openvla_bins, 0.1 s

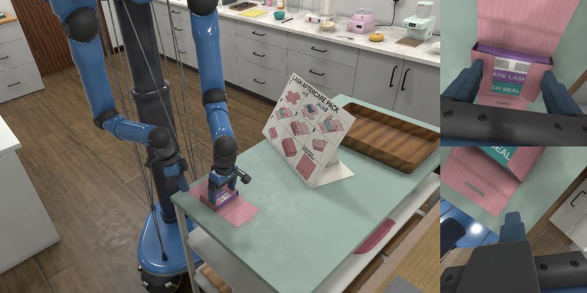R -129 151 1275, 33 81 49, -2 53 -85, 0. L 7 167 1245, -5 74 67, -71 45 -55, 84. Base. Camera 897, -8 -81 -58

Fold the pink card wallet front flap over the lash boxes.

126 125 136 149 141 136 1 128 128 128 128 128 128 229 128 128 128
